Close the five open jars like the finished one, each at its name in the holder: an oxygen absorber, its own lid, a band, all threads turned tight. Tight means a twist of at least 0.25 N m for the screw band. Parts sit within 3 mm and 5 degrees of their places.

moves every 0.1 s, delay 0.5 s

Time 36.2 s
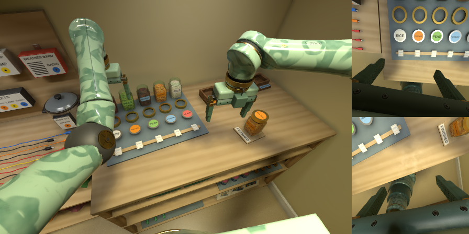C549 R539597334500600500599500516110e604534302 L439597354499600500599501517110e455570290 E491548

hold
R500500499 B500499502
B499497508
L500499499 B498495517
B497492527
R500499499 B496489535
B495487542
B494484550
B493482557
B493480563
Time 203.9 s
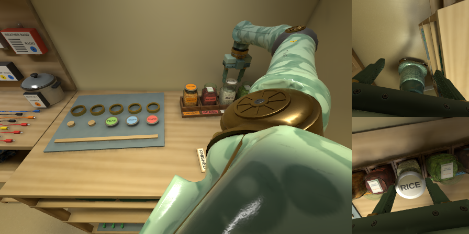C545 R567605417500600500600500509066e570538345 L366603261503600498550501586110e426574233 E441545

R500506499
hold
hold
hold
R501501500500500500511
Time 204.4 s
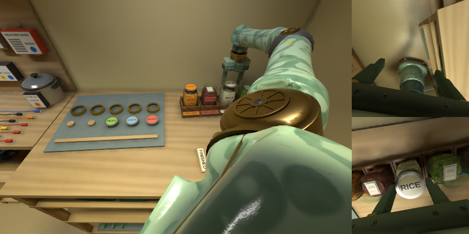C545 R566610417500600500600500509066e569539346 L366603261503600498550501586110e426574233 E441545

hold
R500501500
hold
hold
hold
hold
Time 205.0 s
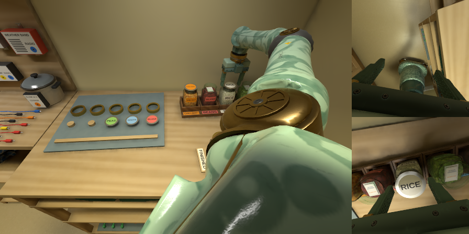C545 R566610417499600500600501509077e569539346 L366603261503600498550501586110e426574233 E441545

R499491499
R494484497500500500505
R481486492
R467493488
R456498485500501499500
R449500483
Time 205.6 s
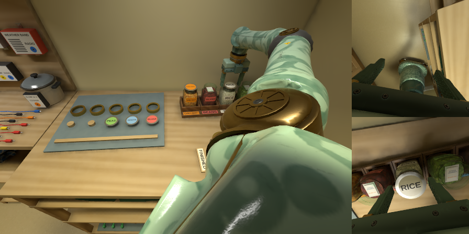C545 R566609417500600500600500509077e569539346 L366603261503600498550501586110e426574233 E441545

R447500481
R447499481
R448499482500501500500
R448500482
R447500482
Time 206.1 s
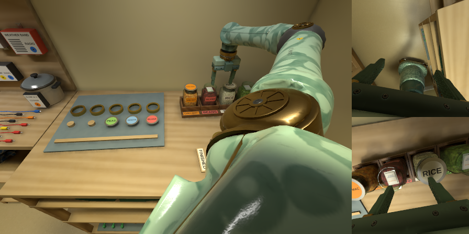C545 R547605411501600500600499508082e572535344 L366603261503600497550501586110e426574233 E441545

R446501482501500501500
R448504482
R449509482500501500500
R451518483
R454527485
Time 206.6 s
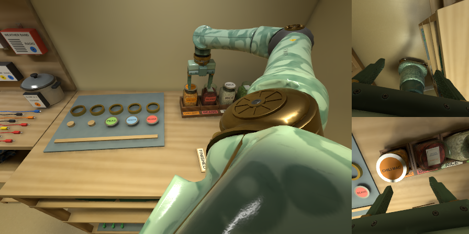C545 R519605400501600500600499507082e566539348 L366603261503600498550501586110e426574233 E441545

R457531485e469518508
R457533485
R458532486
R461532486
R468526488
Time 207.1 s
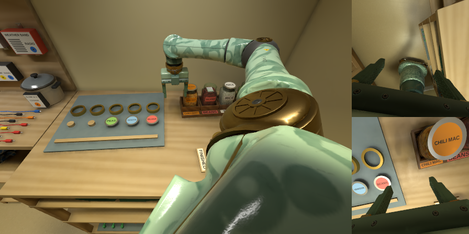C545 R492613391501600500600499506082e552549353 L366603261503600498550501586110e426574233 E441545

R477518491501500501500
R488509495
hold
hold
hold
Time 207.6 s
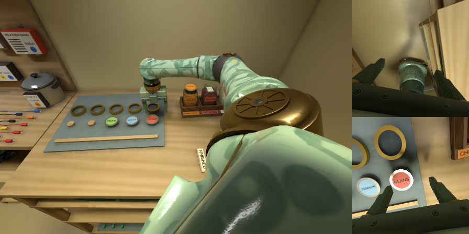C545 R471630384501600499600499506082e535559355 L366603261503600498550501586110e426574233 E441545

hold
R500500500
R500504501
R500511502
R500515502
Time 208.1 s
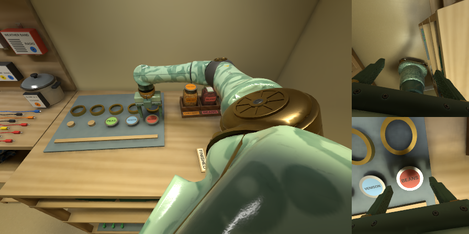C545 R467633383500600500600500506082e532561355 L366603261503600498550501586110e426574233 E441545

R500515501
R500511500
hold
hold
hold
R500499500500500501481
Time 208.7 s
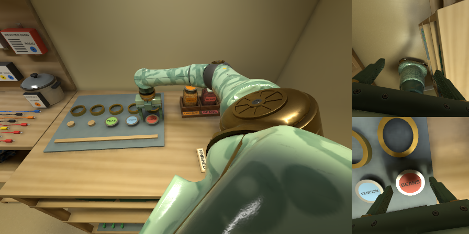C545 R467638384500600500600500506082e530563354 L366603261503600498550501586110e426574233 E441545

hold
hold
hold
hold
hold
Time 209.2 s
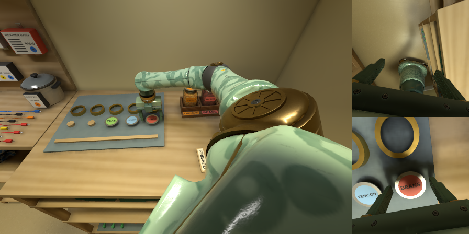C545 R467640384500600500600500506066e530564354 L366603261503600498550501586110e426574233 E441545

R502489500
R506478502
R518470507500499500500
R530467511
R537465514
R539464515499500499500
R540463516
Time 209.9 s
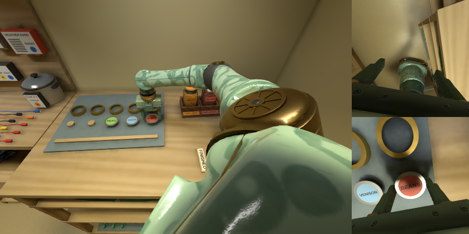C545 R468635384499600500600501506066e532562354 L366603261503600498550501586110e426574233 E441545

R540465516
R543469518
R546475519500499499500
R549484520
R550492520
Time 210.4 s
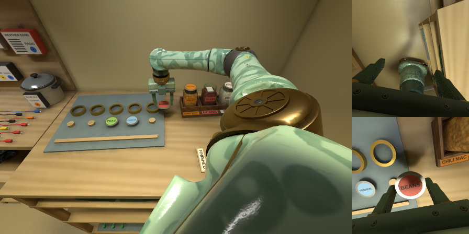C545 R487617392500600500600500507066e548551354 L366603261503600498550501586110e426574233 E441545

R551497520499500500500
R552499521
R552499521
R549499520500499500500
R540499516
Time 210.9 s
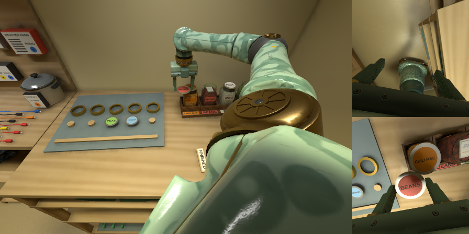C545 R511606402500600500600500508066e561542350 L366603261503600498550501586110e426574233 E441545

R528499511
R515499506
hold
hold
hold
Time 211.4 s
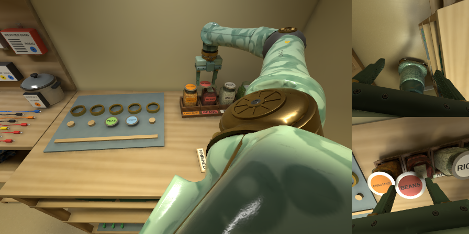C545 R537605413500600499600500509066e566539348 L366603261503600498550501586110e426574233 E441545

R499505499500501500500
R499511498
R499513498
R499511499
R500506500
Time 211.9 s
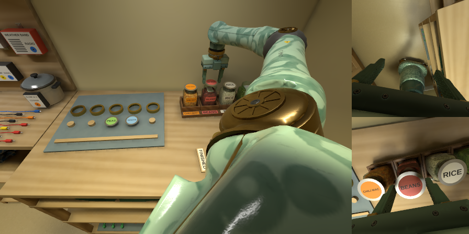C545 R541605415500600500600500509066e566539348 L366603261503600498550501586110e426574233 E441545

hold
R500502500
hold
R500502500500500501511
hold
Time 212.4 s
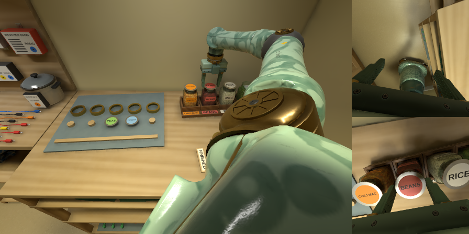C545 R541610415501600500600500508066e565540348 L366603261503600498550501586110e426574233 E441545

hold
hold
hold
hold
R499491499
R495483498500500500505
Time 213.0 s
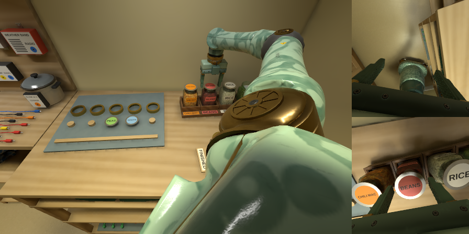C545 R541611415500600500600500508077e565540348 L366603260503600497550501586110e426574233 E441545

R482485493
R469492489501501500500
R457497486
R451499484
R448500483
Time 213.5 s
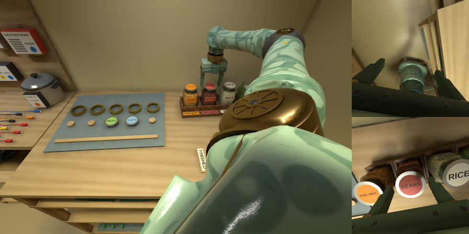C545 R540607414500600500600500508082e566539348 L366603261503600498550501586110e426574233 E441545

R448500482500501500500
R449500482
R448501482
R448506483500500500500e471512509
R450511483
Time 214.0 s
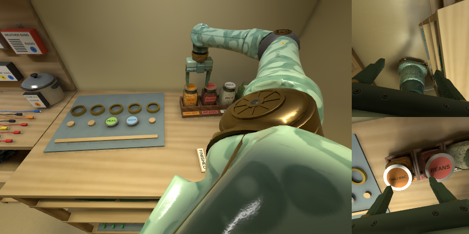C545 R517605407500600500600500507082e562542350 L366603261503600497550501586110e426574233 E441545

R451517484
R453522484
R454523484
R454524484
R454524484
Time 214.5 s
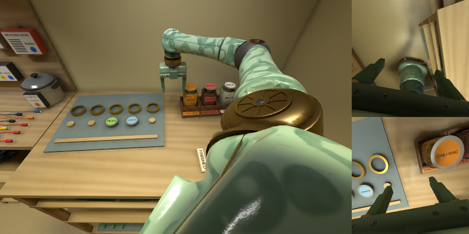C545 R489608397500600500600500506082e548549355 L366603261503600498550501586110e426574233 E441545

R453524484
R453524484501500501500
R456523485
R465518488
R475513491501500500500
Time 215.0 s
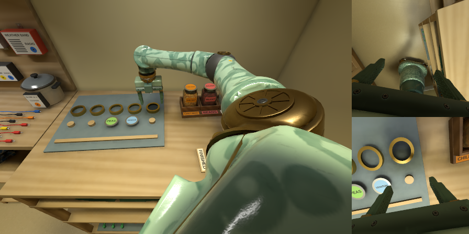C545 R464621389500600499600500506082e528558355 L366603261503600498550501586110e426574233 E441545

R488506496
hold
R500499500
hold
R500501500
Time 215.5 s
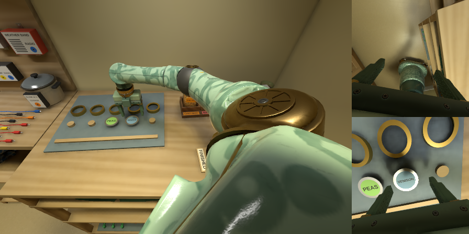C545 R443632381500600500600500506082e508565351 L366603261503600498550501586110e426574233 E441545

R501508501
R501515501499500501500
R501517501
R500513500
R500507499
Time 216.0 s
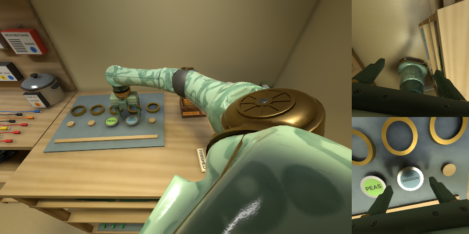C545 R442633381500600500600500506082e506566350 L366603261503600498550501586110e426574233 E441545

hold
hold
R501500500500500500481
hold
hold
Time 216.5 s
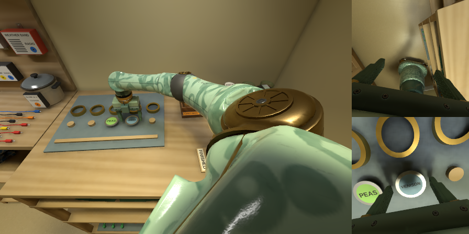C545 R442640382500600499600501506082e505569348 L366603261503600498550501586110e426574233 E441545

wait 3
R502490500
R506480502
R519475506
R533475510
R542475513
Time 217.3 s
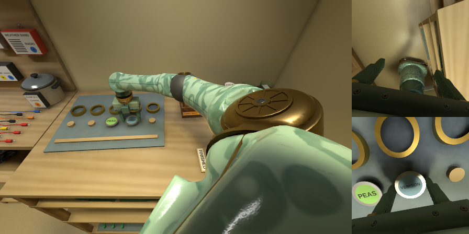C545 R442640382500600500600501506066e505569348 L366603261503600498550501586110e426574233 E441545

R546474514500500499500
R546474514
R546474515
R547474515
R547474515
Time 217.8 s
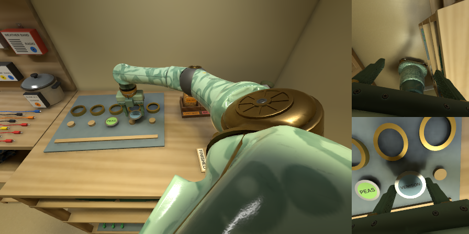C545 R452630385499600500600501506066e519563354 L366603261503600498550501586110e426574233 E441545

R547474515
R546475514499499500500
R544480514
R543487513
R545494514
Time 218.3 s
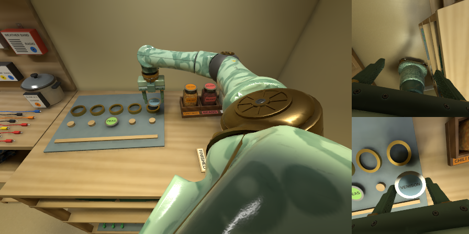C545 R477616393500600501600500506066e541554355 L366603261503600498550501586110e426574233 E441545

R549497516
R552499517
R553499517
R553500516
R552500516
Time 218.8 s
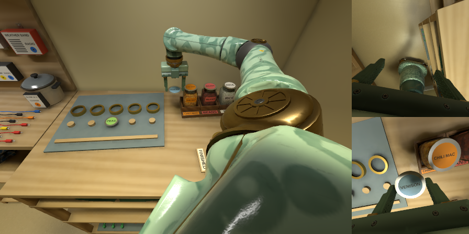C545 R500606401499600500600501507066e556545352 L366603261503600498550501586110e426574233 E441545

R551500516
R551500517500499499500
R551500517
R549501516500500500500
R541501513
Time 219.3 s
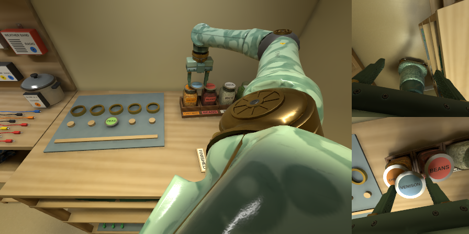C545 R528605411500600500600500507066e565539348 L366603261503600498550501586110e426574233 E441545

R528500509
R514500505
hold
hold
R500499499
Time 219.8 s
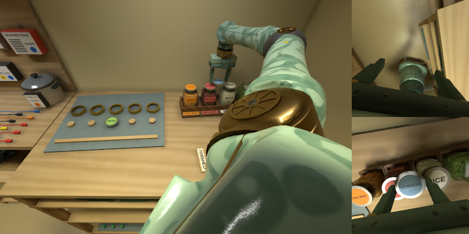C545 R556606420500600500600500508066e565540349 L366603261503600498550501586110e426574233 E441545

hold
B497498500
B491495500
B484491500
B478487500
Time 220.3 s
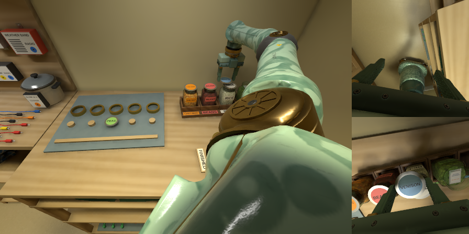C545 R561606422500600501600500508066e563541349 L366603261503600498550501586110e426574233 E441545

B473484501
B468481501
B464480501
B462479500
B462478500
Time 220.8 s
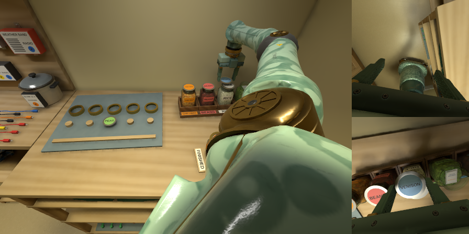C545 R561606421500600500600500508066e565541349 L366603261503600498550501586110e428574233 E441545

B462477500
B463478501
B465480501
B468482500
B473484500
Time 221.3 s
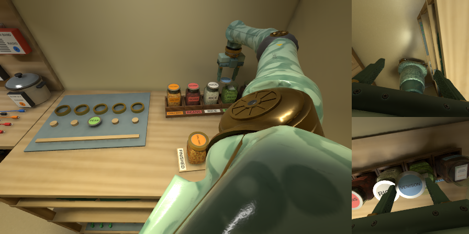C545 R561606422500600501600500508066e566541349 L366603261503600498550501586110e428574233 E441545

B478487500
B484491500
B491495500
hold
hold
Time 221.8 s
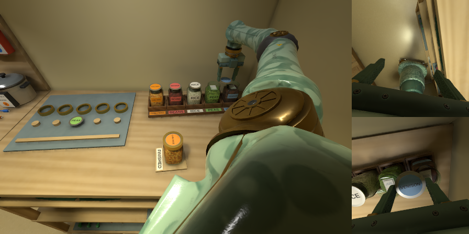C545 R561606422500600501600500508066e564541350 L366603261502600498550501586110e427574233 E441545

hold
hold
hold
R502503498500501500500
R502507497
